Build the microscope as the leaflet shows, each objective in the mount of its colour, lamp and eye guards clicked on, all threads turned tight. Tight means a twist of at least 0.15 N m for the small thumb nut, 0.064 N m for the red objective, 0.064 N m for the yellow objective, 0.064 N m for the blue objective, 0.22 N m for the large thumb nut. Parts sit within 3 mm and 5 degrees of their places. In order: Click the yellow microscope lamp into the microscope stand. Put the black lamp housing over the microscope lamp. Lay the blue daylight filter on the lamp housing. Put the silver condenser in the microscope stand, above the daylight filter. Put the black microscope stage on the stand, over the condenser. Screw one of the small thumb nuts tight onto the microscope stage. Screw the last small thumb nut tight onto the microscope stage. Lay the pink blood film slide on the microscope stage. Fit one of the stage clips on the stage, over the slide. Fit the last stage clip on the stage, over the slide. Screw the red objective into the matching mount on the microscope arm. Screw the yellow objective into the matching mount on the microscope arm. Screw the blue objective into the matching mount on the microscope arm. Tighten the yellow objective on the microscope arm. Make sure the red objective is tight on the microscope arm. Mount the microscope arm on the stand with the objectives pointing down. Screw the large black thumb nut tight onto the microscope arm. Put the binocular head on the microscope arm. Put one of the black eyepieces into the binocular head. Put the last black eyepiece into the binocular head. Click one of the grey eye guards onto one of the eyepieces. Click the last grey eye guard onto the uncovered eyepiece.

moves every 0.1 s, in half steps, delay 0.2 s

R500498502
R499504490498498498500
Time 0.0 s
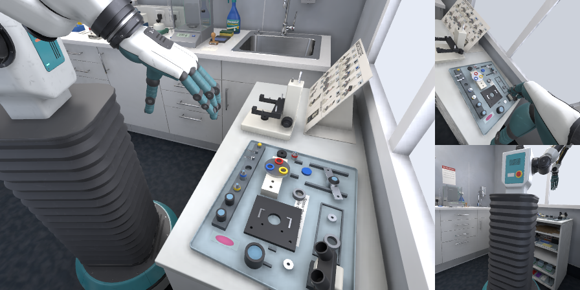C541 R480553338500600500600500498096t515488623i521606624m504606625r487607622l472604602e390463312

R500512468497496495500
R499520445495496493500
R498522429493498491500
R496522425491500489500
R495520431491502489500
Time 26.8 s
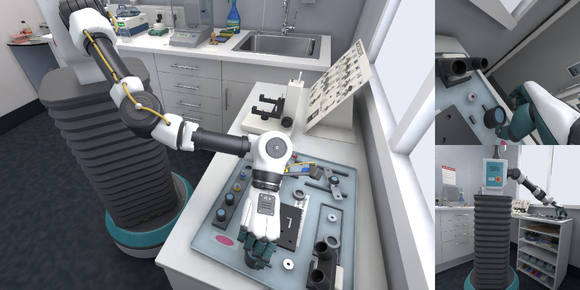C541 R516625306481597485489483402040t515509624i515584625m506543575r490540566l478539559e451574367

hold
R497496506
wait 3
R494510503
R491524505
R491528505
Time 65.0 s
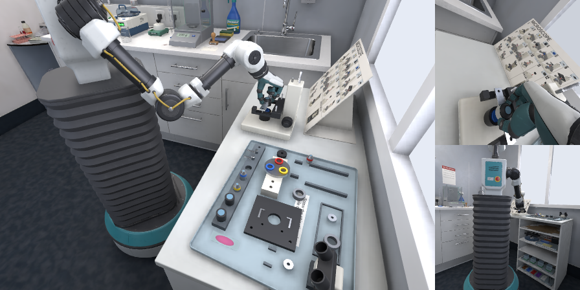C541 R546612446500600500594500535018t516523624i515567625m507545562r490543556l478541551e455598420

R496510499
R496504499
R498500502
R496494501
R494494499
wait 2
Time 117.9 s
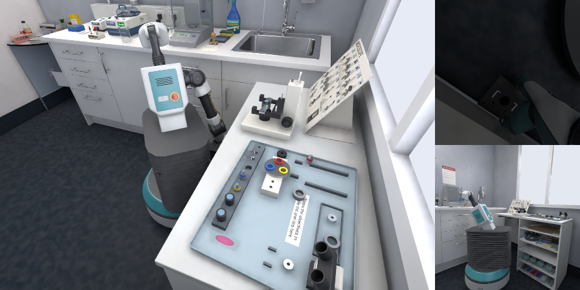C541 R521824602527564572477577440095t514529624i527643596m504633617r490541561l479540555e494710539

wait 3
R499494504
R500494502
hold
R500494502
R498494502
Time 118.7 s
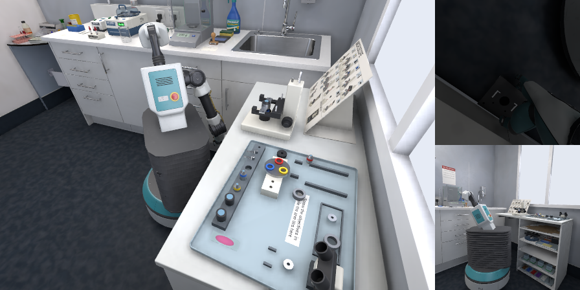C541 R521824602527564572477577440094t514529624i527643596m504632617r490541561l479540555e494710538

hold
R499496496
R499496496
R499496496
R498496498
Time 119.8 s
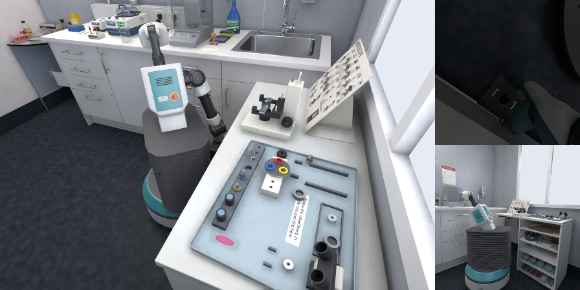C541 R520823602527564572477577441093t514529624i527643596m504630619r490541561l479540555e494710537

hold
Rm500502499
Rm500501500
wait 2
R500504498
R501512496
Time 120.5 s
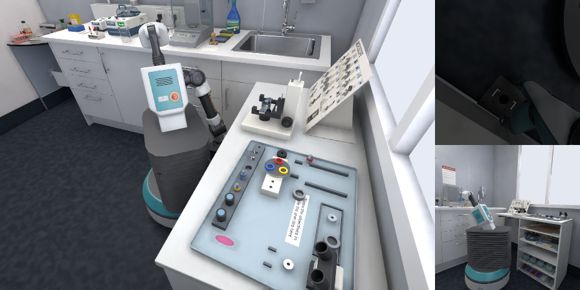C541 R520823602527564572477577441096t514529624i527643596m504638615r490541561l479540555e494710537

R500514498
R501510504
R501506504
R501502504
R501500504498500500500
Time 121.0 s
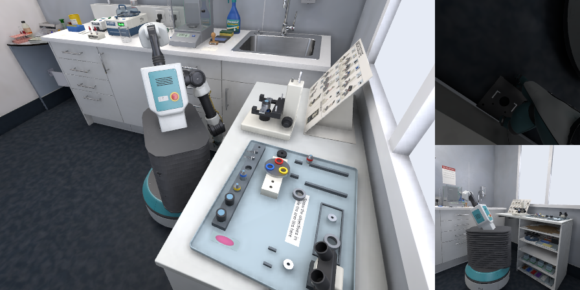C541 R521827602527563572477577441096t514529624i527643596m504638615r490541561l479540555e492712541

R503498506
R503496508
R503496508
hold
Rm500497502
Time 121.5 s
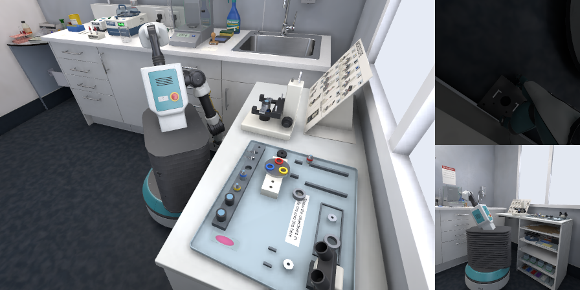C541 R521827603527564572477577440096t514529624i527643596m504639614r490541561l479540555e492712544

R500496502m500495503
Rm500493504
Rm500492505
Rm500492506
R500498502m501491506
Rm501491506
Rm501491506
Rm501492505
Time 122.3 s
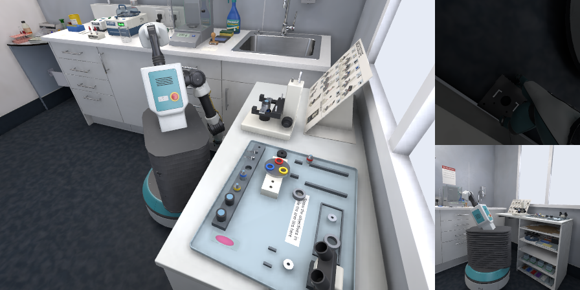C541 R521828603527565571477576439096t514529624i527643596m504637615r490541561l479540555e492712544

Rm500494504
Rm500495503
Rm499488506
Rm499482508
hold
Rm500484508
R503494510
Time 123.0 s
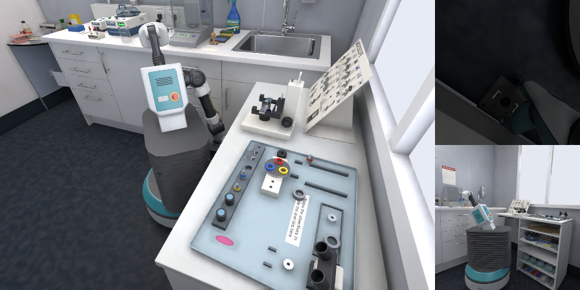C541 R521828602527566570477576439095t514529624i527643596m503634617r490541561l479540555e492712544

hold
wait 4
R503488510
R501484508
R501482508
R501484508
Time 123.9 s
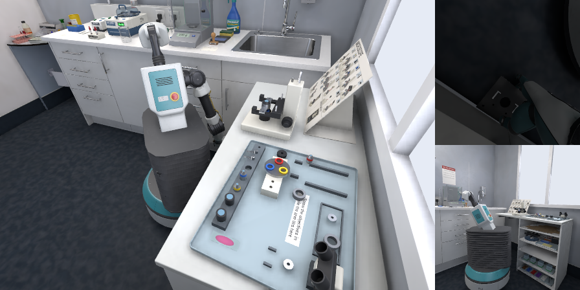C541 R521827602527566570477575439095t514529624i527643596m503633617r490541561l479540555e492712543

R501484506
R501484506
R501486508
hold
hold
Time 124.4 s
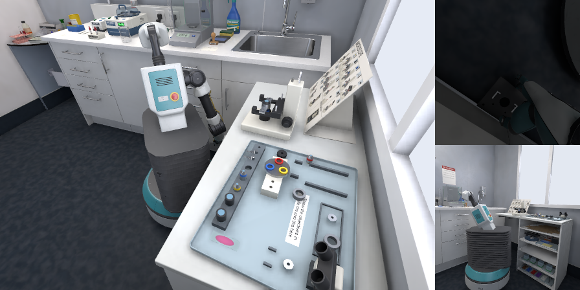C541 R521825602527565571477576439094t514529624i527643596m504632618r490541561l479540555e494711540

hold
R501492506
R501488504
R499486504
R499486504
hold
R501492506
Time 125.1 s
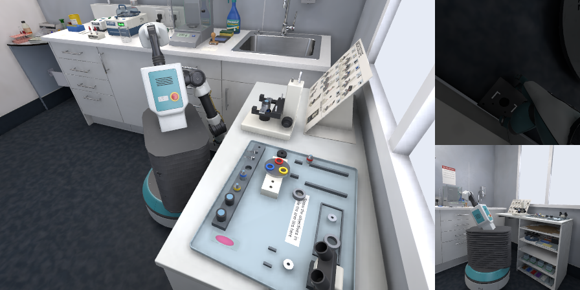C541 R521823601527565571477576439093t514529624i527643596m504630619r490541561l479540555e495710538

hold
hold
hold
Rm500483506
hold
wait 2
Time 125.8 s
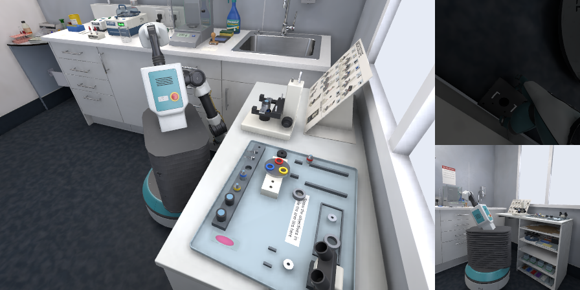C541 R521823601527565571477576439092t514529624i527643596m503627620r490541561l479540555e495710537

hold
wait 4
R501492506
R499488504
R500486502
R498488502
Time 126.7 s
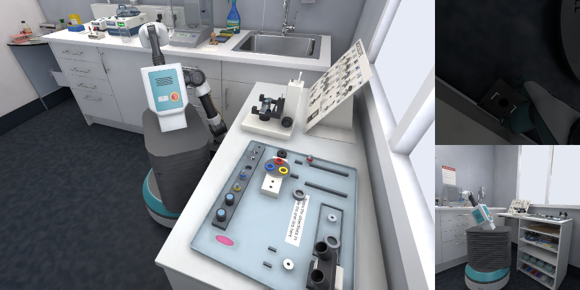C541 R520822601527566570477575439091t514529624i527643596m503625621r490541561l479540555e496709536

R500492502
hold
Rm500489503
Rm500488503
hold
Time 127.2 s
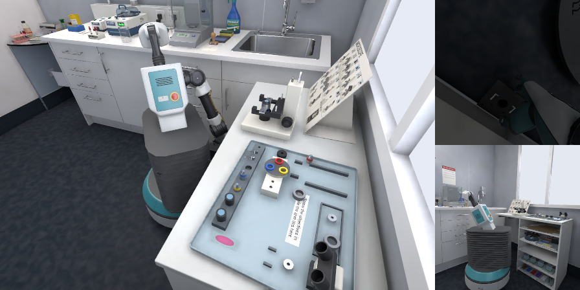C541 R520821600527565571477576439089t514529624i527643596m504621623r490541561l479540555e496709535

hold
hold
Rm501483503
Rm501482503
hold
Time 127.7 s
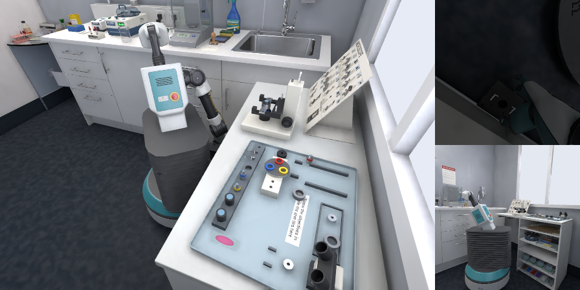C541 R520821600527565571477576439087t514529624i527643596m503617623r490541561l479540555e496709535

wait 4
Rm500488503
hold
hold
R501490508
R499488506
R499488504
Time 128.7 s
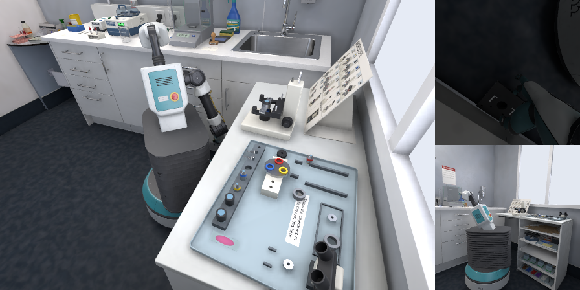C541 R520821599527566570477575439084t514529624i527643596m503612623r490541561l479540555e496709534

R500488502
R500490502
R499494504504500499500m500491501
Rm500490501
Rm500489501
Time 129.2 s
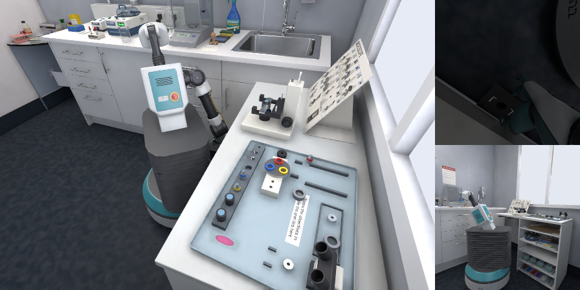C541 R520819599527565571477576439082t514529624i527643596m504607625r490541561l479540555e497708532

Rm500489501
hold
hold
hold
hold
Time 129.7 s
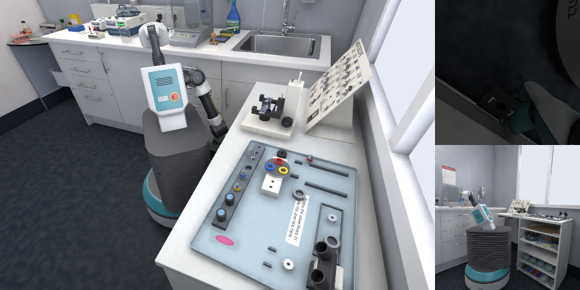C541 R519820598527565571477576439079t514529624i527643596m504602624r490541561l479540555e497708532

Rm500485501
Rm500484501
hold
hold
hold
hold
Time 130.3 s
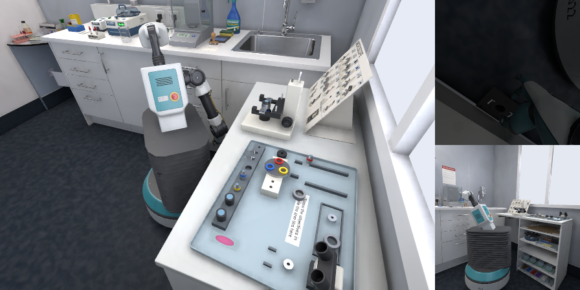C541 R519820598527565571477576439075t514529624i527643596m503594625r490541561l479540555e497708532

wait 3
R501494508
R499492506
hold
hold
R501496506
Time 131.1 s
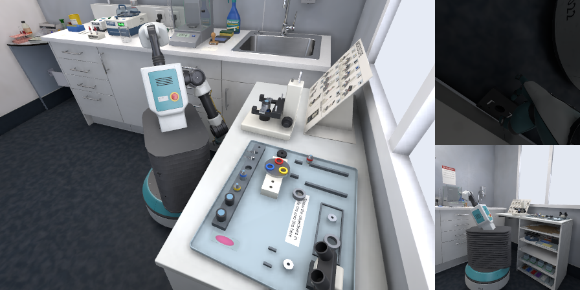C541 R519819598527565571477576439074t514529624i527643596m504591625r490541561l479540555e497707531

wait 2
Ri498493509m500484500
Ri497493509m500483500
Ri497493508
Ri497488511
Ri498487511m500497501
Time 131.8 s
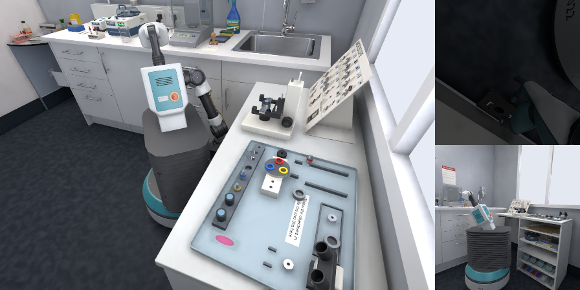C541 R519819598527565571477576439065t514529624i525638604m504578625r490541561l479540555e497707531

Ri499486510m500496500
Ri499484510m500494500
Ri499487507m500492499
Ri499488506m500492499
Ri499491504m500492498
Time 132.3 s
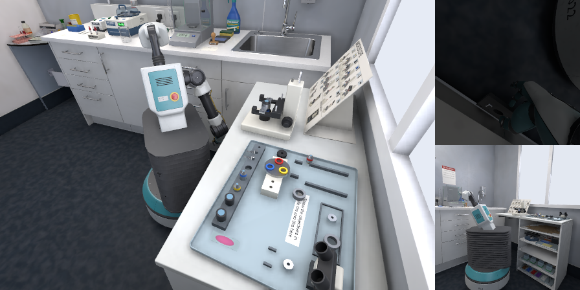C541 R519819599527564572477577440050t514529624i522617619m504570624r490541561l479540555e497708531

Rm500492498
Ri500497501m501492498
Rm501492498
hold
hold
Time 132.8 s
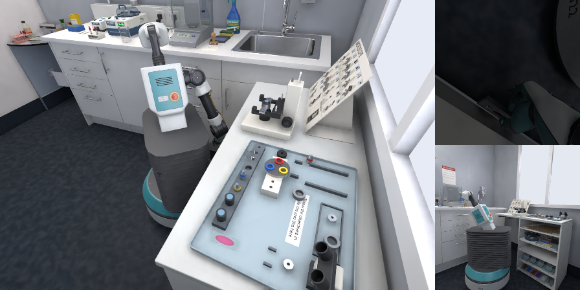C541 R519819599527564572477577440038t514529624i521605625m504558622r490541561l479540555e497708531

hold
Ri501501499
Ri501489503
Ri501482504
hold
